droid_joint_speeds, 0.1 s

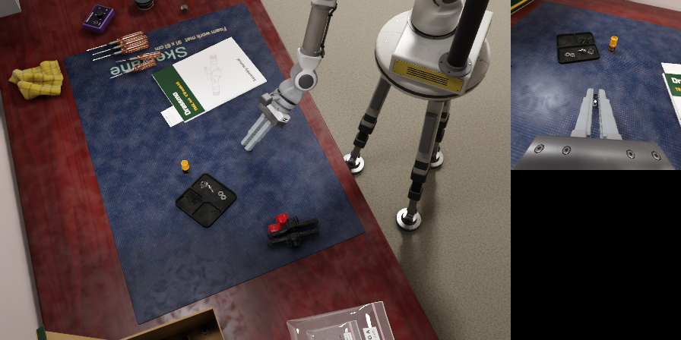R joints -41 50 22 108 23 -27 145, 360 544 46, 40 62 -67, 84 -54 0, 9. Torso joints 217. Camera -109 1380 1456, 25 -46 -85, -91 -42 -4

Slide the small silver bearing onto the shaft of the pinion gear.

[0.13, 0.05, 0.13, 0.16, -0.22, -0.34, 0.09, 0.99, -0.001]
